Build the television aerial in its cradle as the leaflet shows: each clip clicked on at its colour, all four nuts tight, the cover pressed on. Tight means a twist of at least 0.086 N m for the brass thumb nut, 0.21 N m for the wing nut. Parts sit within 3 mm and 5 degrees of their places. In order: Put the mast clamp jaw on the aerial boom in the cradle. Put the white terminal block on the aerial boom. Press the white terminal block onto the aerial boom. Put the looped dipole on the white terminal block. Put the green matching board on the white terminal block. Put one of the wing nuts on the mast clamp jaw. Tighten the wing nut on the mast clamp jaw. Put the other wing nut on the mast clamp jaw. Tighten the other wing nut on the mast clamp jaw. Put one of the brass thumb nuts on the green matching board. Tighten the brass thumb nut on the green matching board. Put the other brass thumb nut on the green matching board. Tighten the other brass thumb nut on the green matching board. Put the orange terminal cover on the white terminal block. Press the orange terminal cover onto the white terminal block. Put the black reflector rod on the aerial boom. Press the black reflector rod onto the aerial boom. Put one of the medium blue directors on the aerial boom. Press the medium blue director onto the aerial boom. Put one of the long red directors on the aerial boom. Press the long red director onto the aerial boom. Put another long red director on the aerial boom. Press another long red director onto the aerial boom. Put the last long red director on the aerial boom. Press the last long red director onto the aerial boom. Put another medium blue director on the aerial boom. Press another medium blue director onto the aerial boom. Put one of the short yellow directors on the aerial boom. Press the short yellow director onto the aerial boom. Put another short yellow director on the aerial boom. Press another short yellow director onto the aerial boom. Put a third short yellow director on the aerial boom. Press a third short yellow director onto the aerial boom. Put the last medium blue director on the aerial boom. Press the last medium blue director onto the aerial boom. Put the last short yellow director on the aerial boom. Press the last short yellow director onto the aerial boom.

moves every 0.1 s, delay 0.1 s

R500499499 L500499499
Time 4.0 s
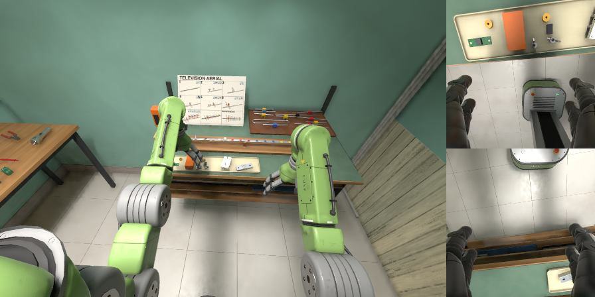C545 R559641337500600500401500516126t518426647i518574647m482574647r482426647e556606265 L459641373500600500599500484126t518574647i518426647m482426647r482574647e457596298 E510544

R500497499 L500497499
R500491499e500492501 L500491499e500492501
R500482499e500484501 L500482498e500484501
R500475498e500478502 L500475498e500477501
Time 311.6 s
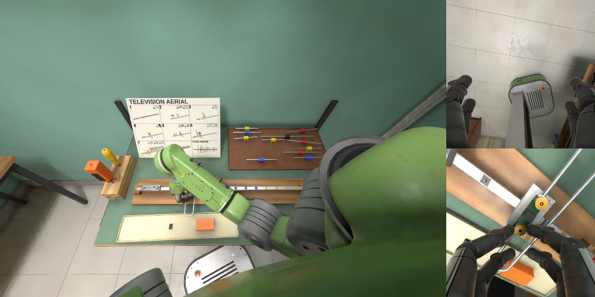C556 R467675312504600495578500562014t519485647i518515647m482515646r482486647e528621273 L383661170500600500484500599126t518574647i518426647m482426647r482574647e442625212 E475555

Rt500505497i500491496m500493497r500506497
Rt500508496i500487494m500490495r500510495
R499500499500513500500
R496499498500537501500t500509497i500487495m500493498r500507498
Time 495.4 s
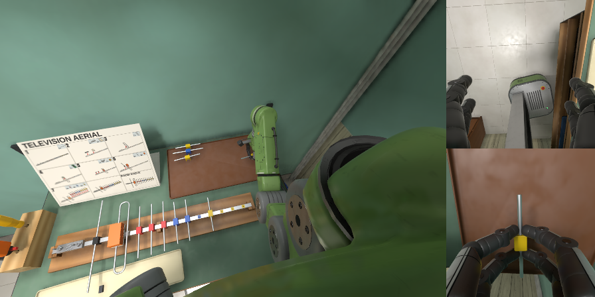C556 R535674361500600501460499592002t519491646i518509646m482509646r482491646e540638287 L383658170500600500484500599126t518574647i518426647m482426647r482574647e441623211 E475555

R462493467499464500500
R463496461499464500500
R466498456499465500500t499504498i500493497m500496498r500505497
R470498452499466501500
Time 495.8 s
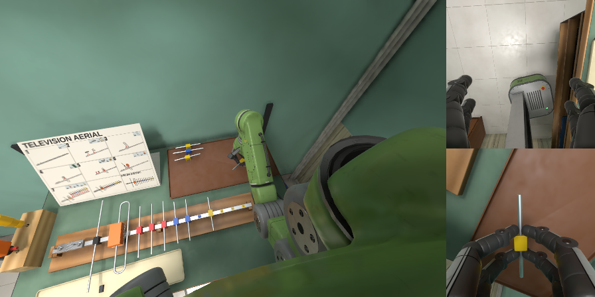C556 R520671346501600501420500560002t519491646i518509646m482509646r482491646e539636275 L383658170500600500484500599126t518574647i518426647m482426647r482574647e441623212 E475555

R474498448499468501500i500494497r500505498
R478498446499471500500t500505498i500492497m500495498r500506498
R481499445499473500500t500507497i500490495m500493497r500508497
R483499444499474501500i500489495m500492497r500509496
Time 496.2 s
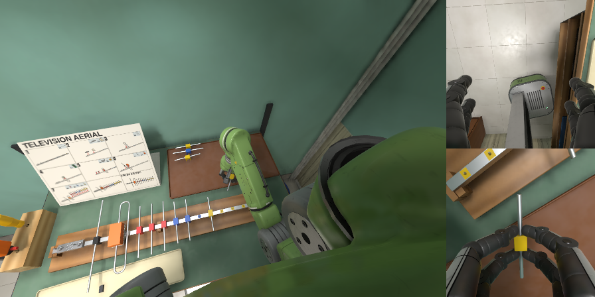C556 R511670328501600501403500524002t518491646i518509646m482509645r482491646e543635263 L383658170500600500484500599126t518574647i518426647m482426647r482574647e441623212 E475555

R485500446499476501500
R486501449499477500500i500490496
R488503458498481500500
R492505471498487500500
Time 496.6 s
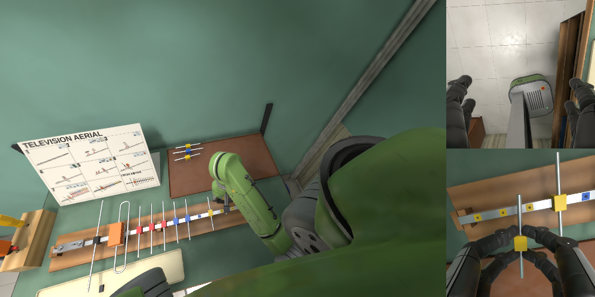C555 R503669303500600502401501485001t519491646i518509646m482509645r482491645e556634252 L383658170500600500484500599126t518574647i518426647m482426647r482574647e441623212 E475555

R496506484499493501500
R499504493499497501500
Rt500506497m500493497r500508497
Re503479497
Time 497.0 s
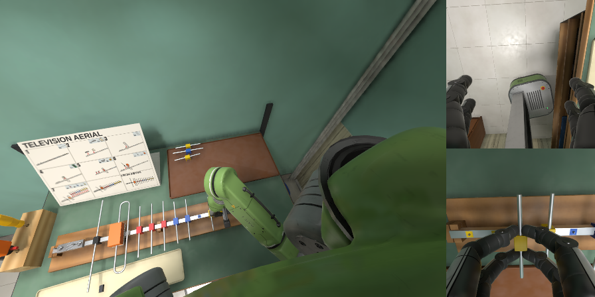C555 R501671297500600501403500476001t519491646i518509646m482509645r482491645e558635251 L383658170500600500484500599126t518574647i518426647m482426647r482574647e441623212 E475555

hold
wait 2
R500500501t499507497i500489495m500492497r500509496
hold
hold
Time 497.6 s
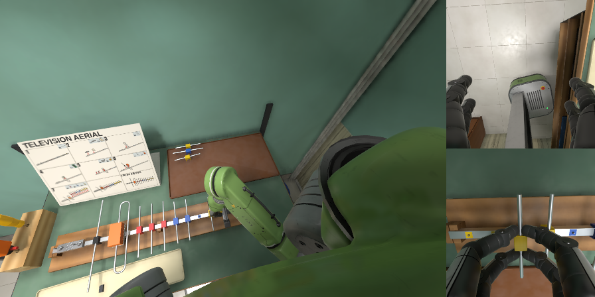C555 R501671297500600500403500476001t519491646i518509646m482509645r482491646e558635251 L383658170500600500484500599126t518574647i518426647m482426647r482574647e441623212 E475555

Rt500507497
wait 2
R501502501
R501504501
R500505501
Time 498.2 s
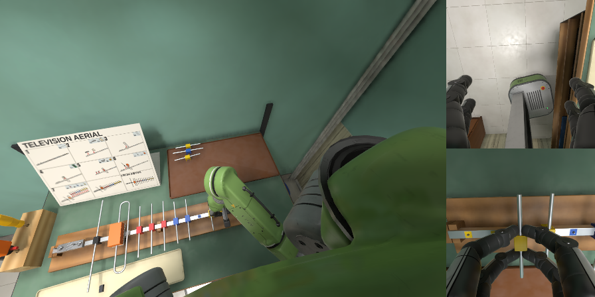C555 R501672297500600500403500476001t519491646i518509646m482509646r482491646e558635251 L383658170500600500484500599126t518574647i518426647m482426647r482574647e441623212 E475555

R500505500e501499499
R500504500e502497499
R501503500e502497499
R501503500
